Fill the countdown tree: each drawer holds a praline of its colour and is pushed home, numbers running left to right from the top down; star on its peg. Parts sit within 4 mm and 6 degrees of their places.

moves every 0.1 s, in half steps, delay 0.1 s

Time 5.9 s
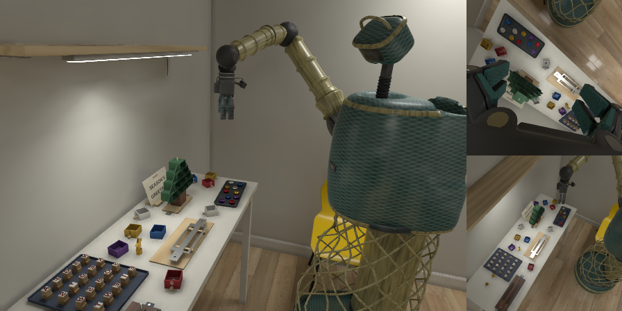C520 R492572559501600500512500401112e561490655

B500500510
B500500509
B500500508
B500500507
B500500505
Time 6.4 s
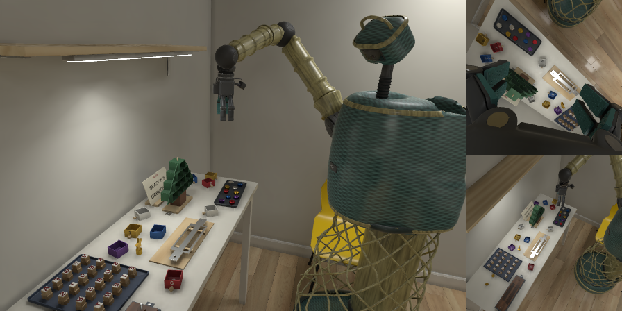C520 R492572555501600500515500401112e557490652

B500500504
hold
hold
hold
hold
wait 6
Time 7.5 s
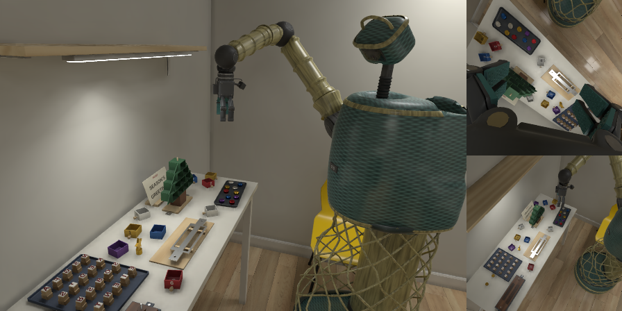C520 R492572554501600500515500401112e557490652

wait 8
Re495506504
Re482524517
Re469542527
Re464550530
Re464550528
Re465550526
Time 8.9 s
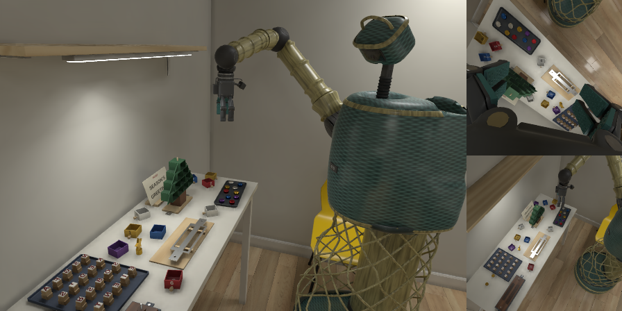C520 R492572554500600500516500401112e549500658

Re466550522
Re467552520
Re465554519
R501500498e467552517
Re467550513
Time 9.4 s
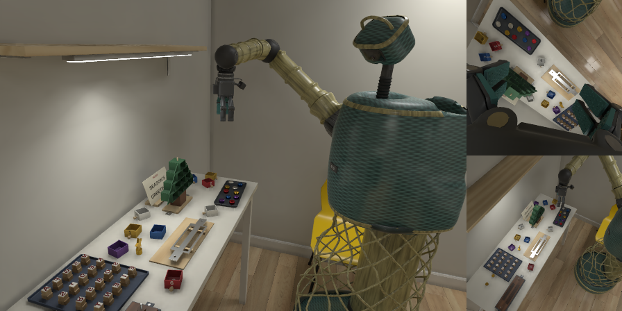C520 R492572554500600500516500401112e540514663

Re469552511
Re470552510
Re471552508
Re471550505
Re470550502
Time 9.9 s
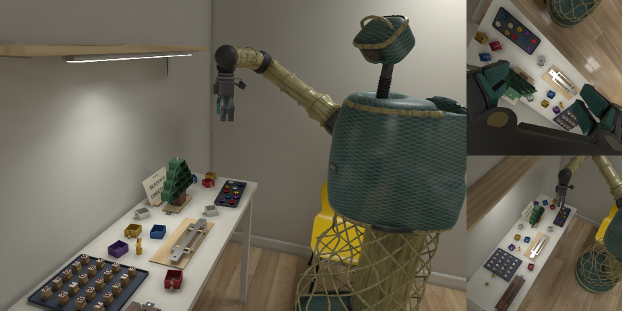C520 R492572554500600500515500401112e532528666

Re472550501
Re473552499
Re482538501
hold
hold
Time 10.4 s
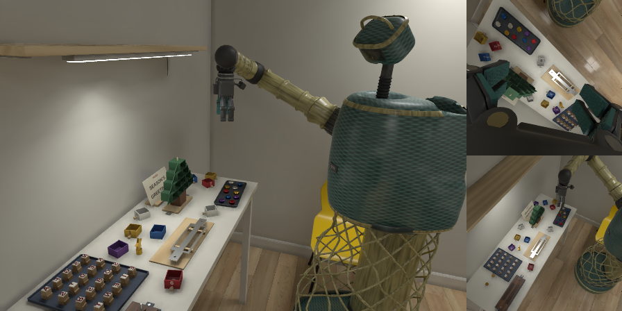C520 R492572554500600500516500401112e527538666

hold
B506500506
B519500520
R494504495 B533501535
B543502545
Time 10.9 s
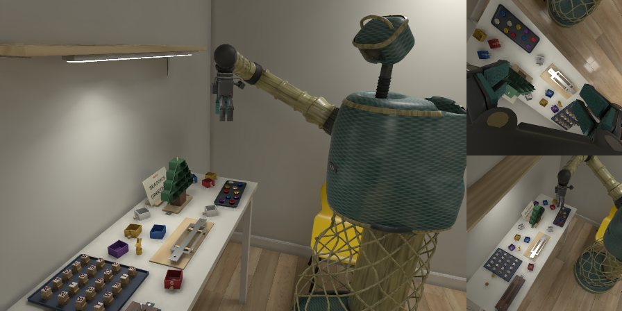C520 R485572544500600499521499402112e512538657

R493506490 B545502546
B541501540
B528501528
B513500515
R506496505 B503500508
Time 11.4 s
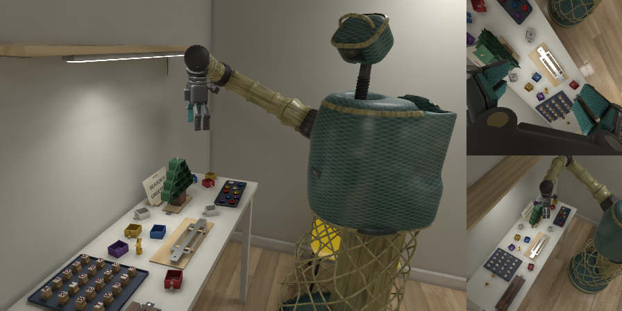C520 R467573518501600500533500406112e481538635

B501500512
B501500522
B502500532
R498502493 B502500540
B502500548
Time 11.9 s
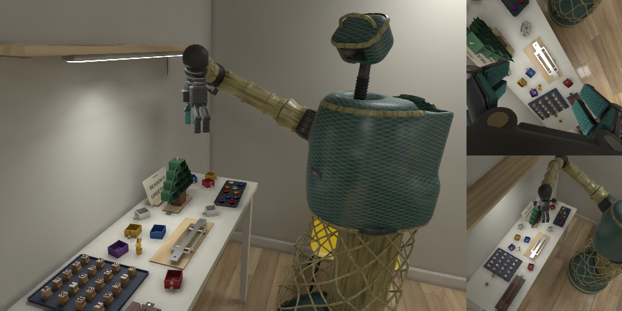C520 R469573503500600500542500409112e472538620

R504498498 B503500556
B504500562
R499502494 B504500568
R502500497 B504501573
B504501576
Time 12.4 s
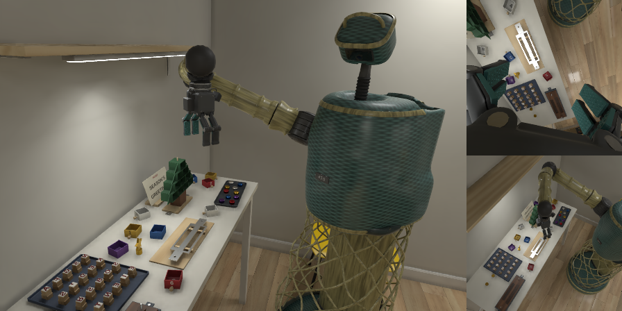C520 R478573470500600500560500420112e454538580

B505501580
B505501580
B505501581
B504501580
B504501577
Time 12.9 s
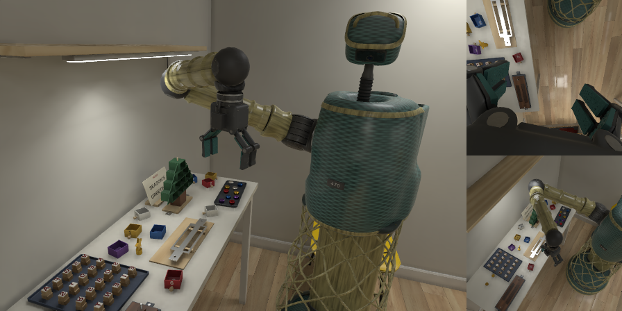C520 R502573427500600500582500442112e446538524

B504501574
B504501570
B504501566
B504501561
B503501553
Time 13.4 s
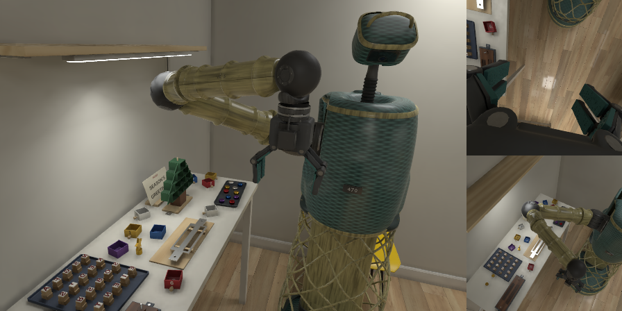C520 R534573397500600500594500466112e453538477

R500498503 B502501546
B502501537
B502501529
R499500502 B501500520
B500500511
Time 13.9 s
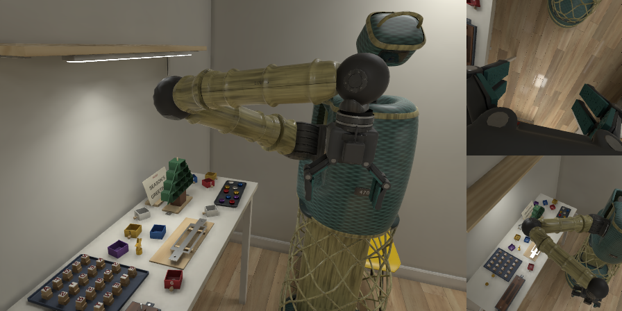C520 R555572384500600500598500481112e461538454

R498498503 B502500503
B509500500
B518500499
B527500497
B535500496
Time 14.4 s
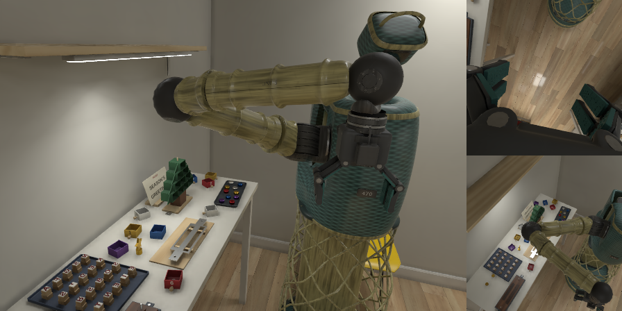C520 R556572378500600500598500482112e461538445

B543500495
B550500496
B556500497
B560500497
B563500497
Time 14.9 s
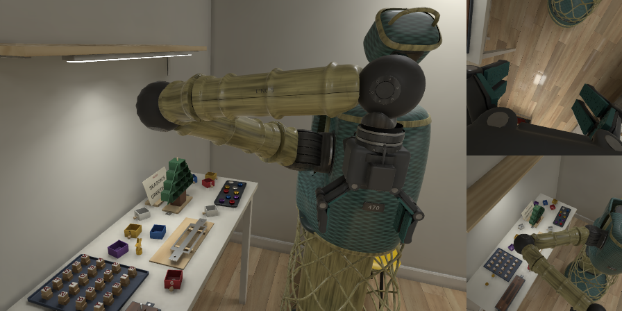C520 R550572352500600500598500482112e455538419

B566499497
B566499497
B565499499
B561500500
B557500500
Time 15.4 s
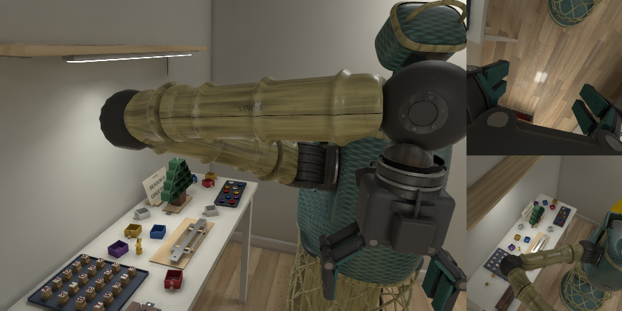C520 R543573318500600500598500481112e449538385

B551500499
B545500499
B538500500
B529500500
B520500500
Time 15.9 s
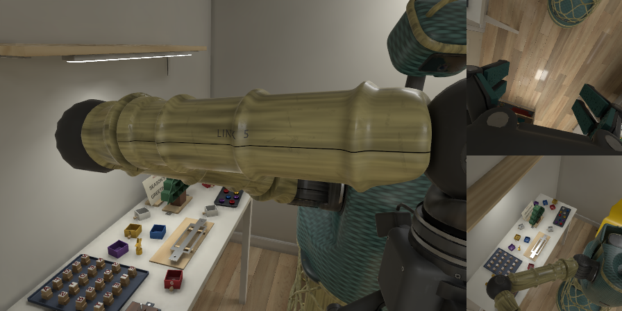C520 R538573293500600501598500481112e444538363

B511500500
B503500499
B500500496
B500500491
B500500484
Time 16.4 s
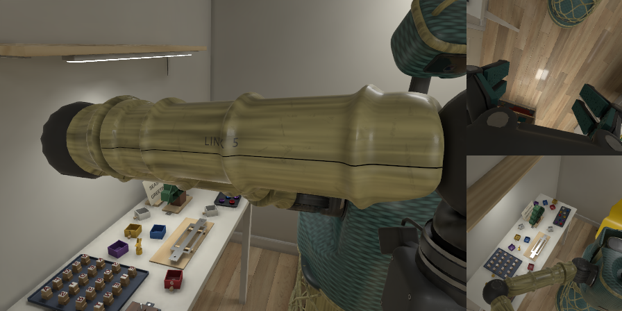C520 R535572291500600500598500480112e442538363

B499500477
R498500503 B499500471
R499498504 B500500465
B500500458
B500500453
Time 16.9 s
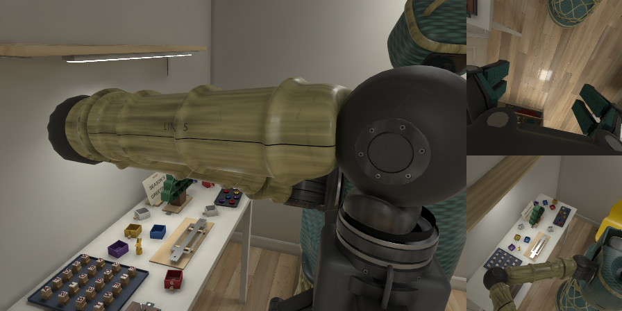C520 R520572299500600500595500469112e435538383

B500500449
R500498503 B500500444
B500500438
B500500434
B500500432
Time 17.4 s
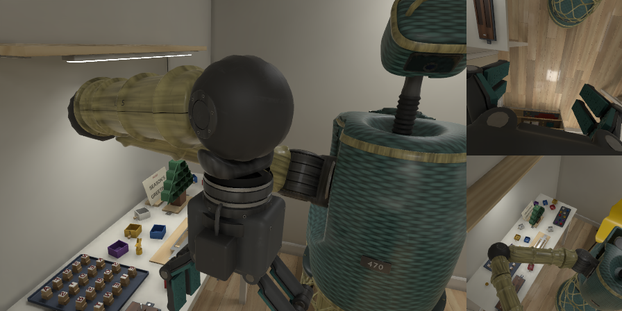C520 R493572319500600500587500450112e428538421

B501500428
R502500501 B501500424
B500500421
B500500420
B500500417
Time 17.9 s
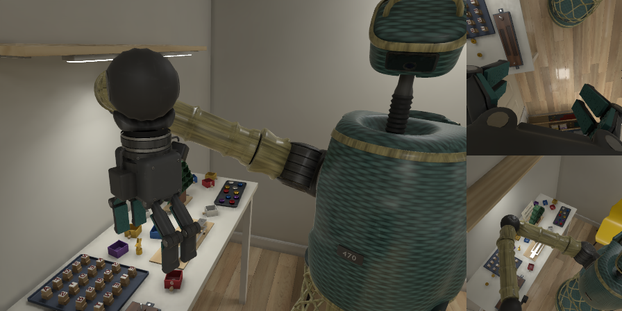C520 R463573359500600500567500425112e431538472

B500500416
B500500416
B500500415
B500500415
B500500416
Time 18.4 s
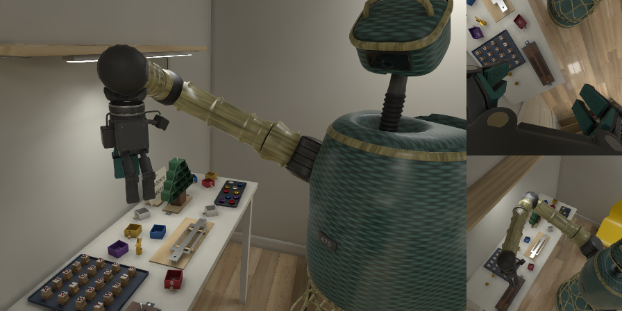C520 R446573408500600500539500408112e452538525

R501498498 B500500417
B501500419
B501500420
B500500421
B500500424
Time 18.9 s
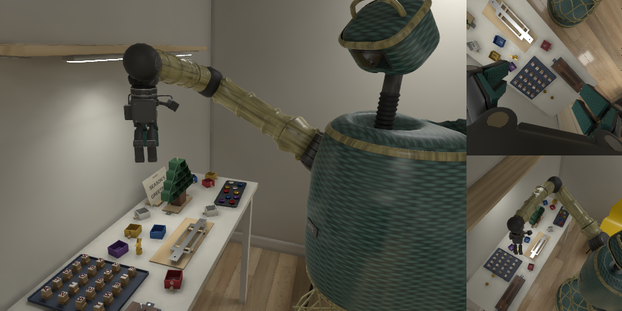C520 R445573457500600500509500400112e487538567

B500500428
B500500431
B500500435
B500500440
R500500497 B500500443
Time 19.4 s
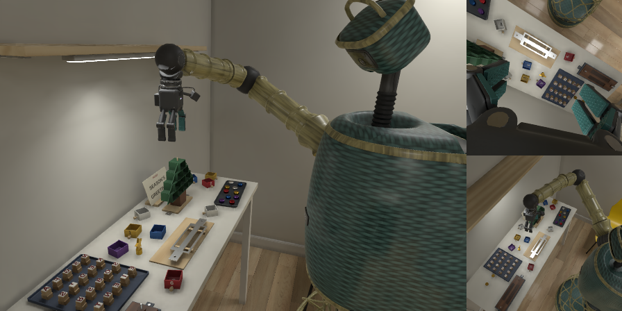C520 R455572493500600500486500401112e525538592

B500500449
B500500454
B500500458
R500500497 B500500464
B500500470
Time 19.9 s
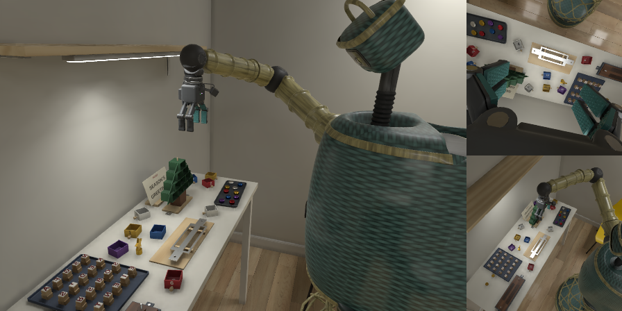C520 R468572519500600500468500405112e553538602

B500500477
R498498496 B500500482
R498498496 B500500488
hold
hold
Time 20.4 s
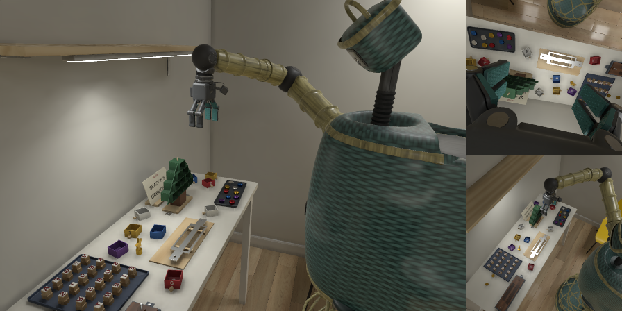C520 R474572528500600500461500408112e563538605

hold
R504512511502488501460
R510526526500474503460
R517540543499462504460
R519550555501452506500e546554535
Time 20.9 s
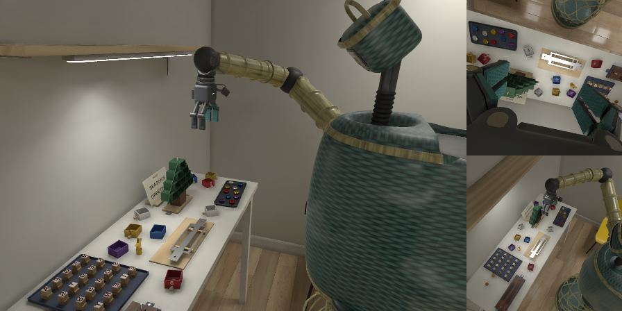C520 R476576531499600500474500403112e567542608

R522556560502446507500e553560536
R521560561502444507500e560558534
R521560561501442506500e562556530
R522558563498442506460e566558528
R524558561498444506461
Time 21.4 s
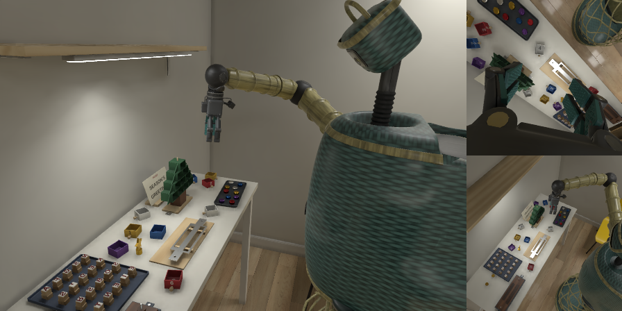C520 R481592548493600498526500404071e584559617

R524560561498444506500
R522560560498442506500
R520558559498442506500
R522558560496442505500e558544510
R524558561495444504500e555542507
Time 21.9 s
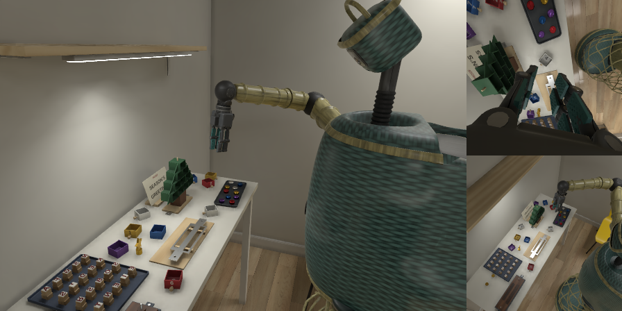C520 R488610566491599489576500435034e601571621

R522560560495444504500e552534505
R522558560495444504500e542528502
R522558560495442504500e537524501
R522558560495442504500e530522500
R524560561494442501500e520522500
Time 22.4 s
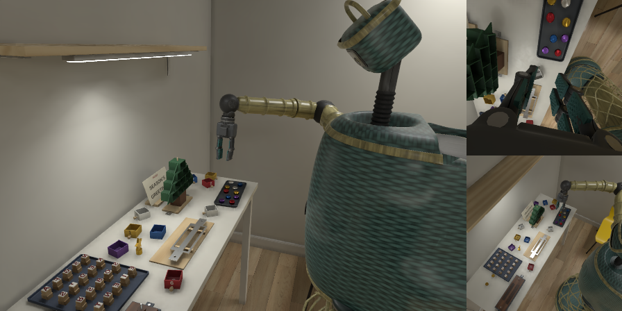C520 R494625582496598480598500479034e613579622

R523560558496442499500e513516500
R523560558496442499500e507518500
R524560561496442499500
R524564561496442499500
R522570560494442498500
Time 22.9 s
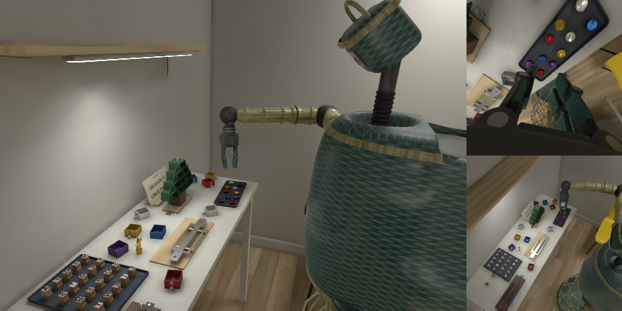C520 R501644600510596475593500538034e615583622

R520574556495446496500
R518576549497454498500
R514562534498468499500
R508546519501480498500
R502532507501490498500e496514499
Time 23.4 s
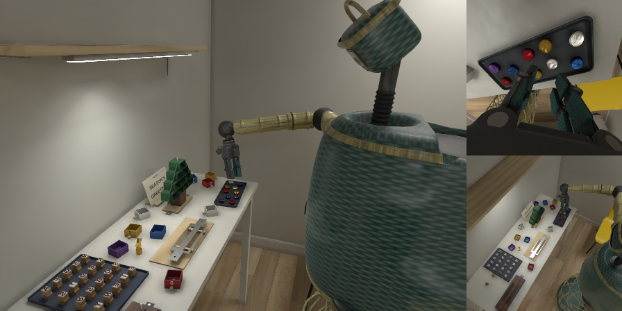C520 R505661612521595477574501568034e611586622

R502522501
R500514500502500501500
R500508500
hold
R500500497
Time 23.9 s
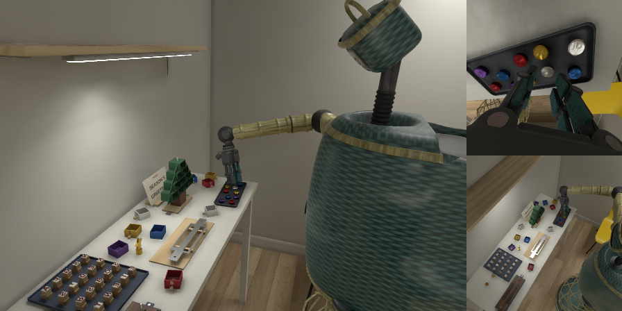C520 R506666613521595478572500570034e611588622

hold
hold
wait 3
R500496497
hold
hold
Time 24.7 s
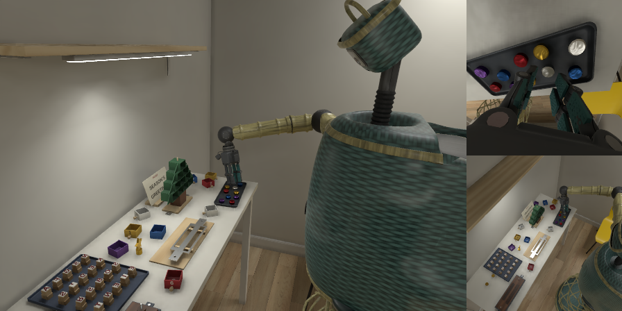C520 R506666612521595478572500570034e611588622

hold
R508512496500498500500
R513522493
R513524493500498500500
R508522493
R505518494
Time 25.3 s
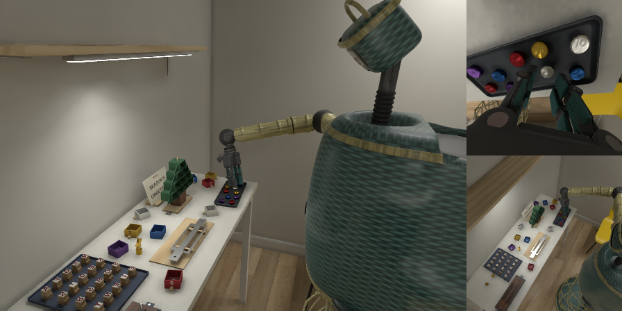C520 R508670611522595478571500571034e612589622

R504512495
R502508497
R501506496
R500502497
hold
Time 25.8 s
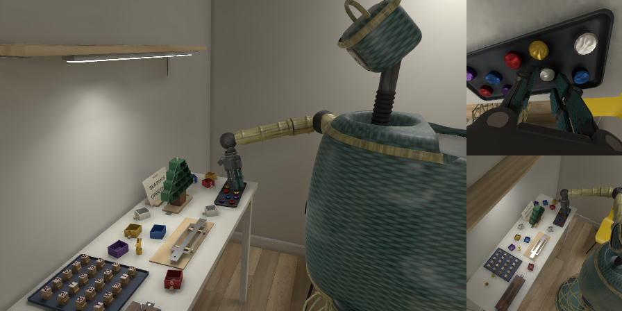C520 R509673610522595478571500571034e612590622

R500498500500500500489
hold
hold
hold
hold
